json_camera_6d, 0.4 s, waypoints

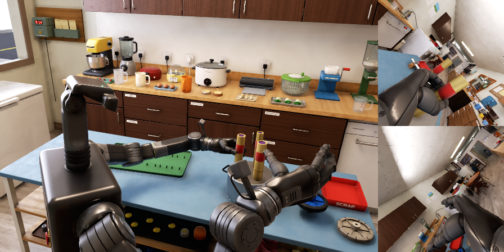R 225 56 636, 25 -48 84, 94 -8 -33, 96, tips 15 -12 123, 21 106 124, 4 106 125, -13 107 122, -28 104 102. L 213 105 1295, 46 33 -82, -89 18 -43, 27, tips 15 -26 124, 22 -68 125, 4 -68 125, -13 -67 122, -28 -65 110. Base. Camera 821, 3 -92 -40
{"right": {"position": [0.225, 0.056, 0.636], "rotation": [-0.223, -0.871, -0.437, 0.941, -0.075, -0.330], "gripper": 0.096, "thumb": [0.015, -0.012, 0.123], "index": [0.021, 0.106, 0.124], "middle": [0.004, 0.106, 0.125], "ring": [-0.013, 0.107, 0.122], "little": [-0.028, 0.104, 0.102]}, "left": {"position": [0.213, 0.105, 1.295], "rotation": [-0.002, -0.927, -0.376, -0.887, 0.176, -0.428], "gripper": 0.027, "thumb": [0.015, -0.026, 0.124], "index": [0.022, -0.068, 0.125], "middle": [0.004, -0.068, 0.125], "ring": [-0.013, -0.067, 0.122], "little": [-0.028, -0.065, 0.110]}, "base": [0.000, 0.000, 0.000]}

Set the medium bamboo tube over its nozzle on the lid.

{"right": {"position": [0.224, 0.056, 0.636], "rotation": [-0.224, -0.871, -0.437, 0.941, -0.076, -0.331], "gripper": 0.096, "thumb": [0.015, -0.012, 0.123], "index": [0.021, 0.106, 0.124], "middle": [0.004, 0.106, 0.125], "ring": [-0.013, 0.107, 0.122], "little": [-0.028, 0.104, 0.102]}, "left": {"position": [0.212, 0.106, 1.296], "rotation": [-0.002, -0.927, -0.375, -0.887, 0.175, -0.428], "gripper": 0.030, "thumb": [0.016, -0.024, 0.124], "index": [0.022, -0.070, 0.125], "middle": [0.004, -0.069, 0.125], "ring": [-0.013, -0.069, 0.122], "little": [-0.028, -0.068, 0.110]}, "base": [0.000, 0.000, 0.000]}
